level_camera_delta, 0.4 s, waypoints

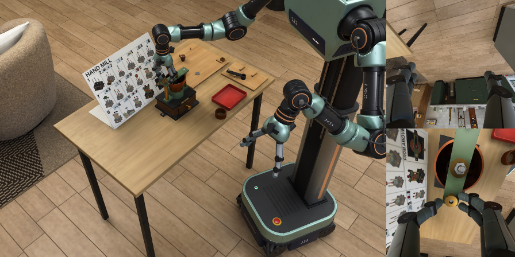R -153 1174 1422, 0 100 0, 89 0 -46, 29, tips 0 -24 145, 12 22 146, -12 22 146. L 189 971 786, -38 89 -24, 53 0 -85, 126, tips 0 75 145, 12 -74 147, -12 -74 147. Base. Camera 1382, -2 73 69, 100 2 0

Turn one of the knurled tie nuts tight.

R500505500500444500487t500507500i500493500m500492500 L500500500500500500500 B500500500
